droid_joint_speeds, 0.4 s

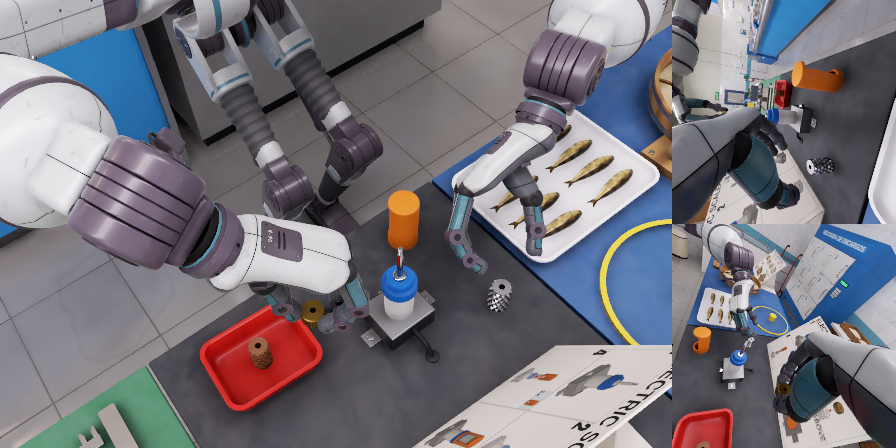R joints -8 119 54 84 133 -68 -40, 770 -410 259, 0 0 -100, 58 82 0, 16, tips 22 39 153, 30 77 155, 6 73 154. L joints 126 33 -84 103 90 -40 -57, 789 -118 115, 65 -27 -71, 37 93 -1, 63, tips 22 -17 154, 30 -100 154, 6 -100 154. Torso joints 282. Camera 1086 -565 890, -50 31 -81, 60 80 -6

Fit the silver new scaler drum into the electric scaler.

[0.01, 0.00, 0.00, 0.00, 0.00, -0.01, 0.00, 0.99, 0.000, 0.000, 0.000, 0.000, 0.000, 0.000, 0.000, 0.000, 0.000, -0.09, -0.01, -0.07, -0.03, -0.08, 0.10, -0.03, 0.61, 0.000, -0.008, 0.000, 0.000, 0.015, 0.000, 0.000, 0.015, 0.000, -0.004]
